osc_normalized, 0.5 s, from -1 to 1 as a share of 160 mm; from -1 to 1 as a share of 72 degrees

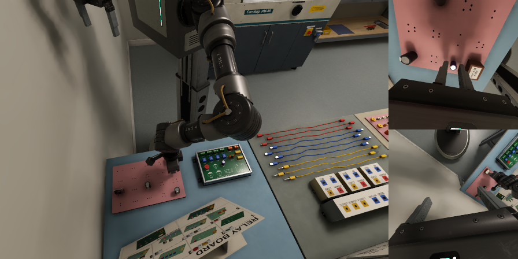R 355 61 513, 0 0 -100, -34 94 0, 110. L 362 407 39, -1 0 -100, -47 -88 0, 25. Camera 560 717 813, -43 -42 -80, -74 67 5

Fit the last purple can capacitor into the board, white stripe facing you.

[0.000, 0.000, 0.000, 0.000, 0.000, 0.000, -1.00, -0.004, -0.001, -0.034, -0.002, -0.006, 0.000, 0.80]
